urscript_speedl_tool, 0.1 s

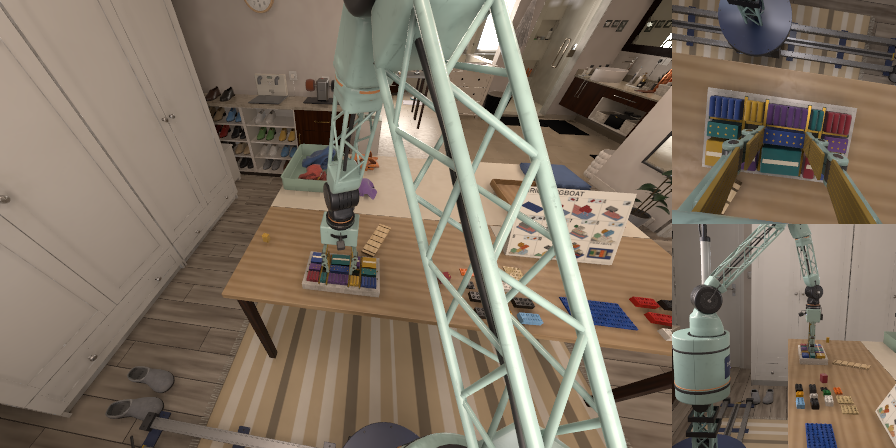R 14 719 541, 0 100 0, -99 0 13, 75. Base. Camera 783, 0 67 74, 100 0 0

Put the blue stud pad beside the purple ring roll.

speedl(in_tool([0.000, 0.000, 0.000, 0.00, 0.00, 0.00]), a=5)
rq_move(132)
set_base([0.000, 0.000, 0.00])
